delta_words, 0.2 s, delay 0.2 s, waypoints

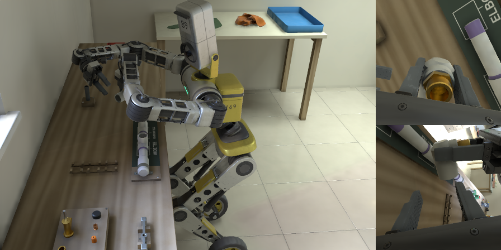R -348 791 1602, 67 47 -58, 34 -88 -32, 51. L -258 809 1585, -17 92 36, 76 35 -55, 40. Base. Camera 953, 1 52 85, 100 -2 0

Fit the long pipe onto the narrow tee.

R left 18 down 3 away 20 tipaway 7 cw 1 tipleft 6 close 1 L right 9 down 15 away 22 tipnear 1 ccw 7 tipright 3 close 10 B500500500
